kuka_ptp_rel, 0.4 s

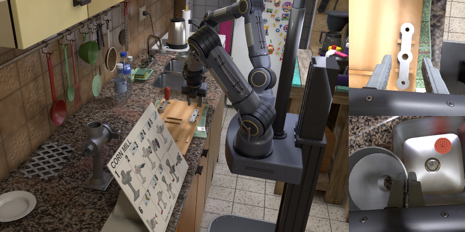R joints 15 17 -33 82 25 53 -59, 477 -525 209, 50 7 -86, 1 -100 -8, 4. L joints -22 42 25 108 -28 34 -26, 353 -115 95, 0 -36 -93, -100 0 0, 44. Torso joints 552. Base. Camera 68 1459 853, 21 -86 -46, -97 -25 3

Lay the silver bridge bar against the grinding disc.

R: GRIP(0.0)
L: PTP_REL {A1 -1.04, A2 3.24, A3 -2.32, A4 0.16, A5 -1.87, A6 -3.62, A7 0.93}
